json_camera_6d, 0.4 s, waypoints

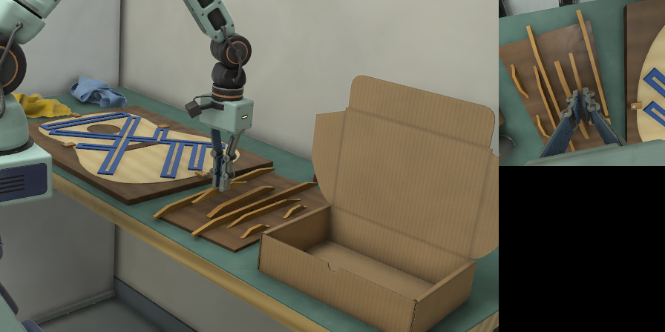R -58 31 1570, -8 93 35, -78 -27 56, 6. Base. Camera 633, 8 -94 -34
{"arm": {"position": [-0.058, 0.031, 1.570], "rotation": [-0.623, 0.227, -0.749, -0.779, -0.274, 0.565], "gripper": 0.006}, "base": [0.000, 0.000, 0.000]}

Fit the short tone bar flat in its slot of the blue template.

{"arm": {"position": [-0.070, -0.017, 1.615], "rotation": [-0.487, 0.263, -0.833, -0.870, -0.227, 0.438], "gripper": 0.000}, "base": [0.000, 0.000, 0.000]}
